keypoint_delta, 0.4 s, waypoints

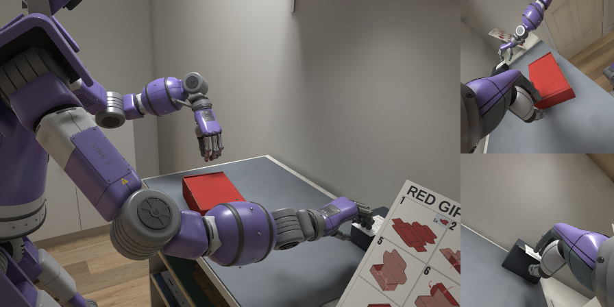R 296 504 809, 62 71 33, 63 -70 33, 30, tips 15 24 124, 21 69 125, 4 69 125, -13 70 122. L -65 473 1165, 0 100 0, -48 -1 88, 20, tips 15 -29 124, 21 -64 126, 4 -65 126, -12 -65 122. Base. Camera 1411, 1 37 93, 100 -2 0

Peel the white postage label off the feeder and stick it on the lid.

R525502512497504499502497502t500500500i500500500r500500500 L500500500498500504502500497t500500501i500500500
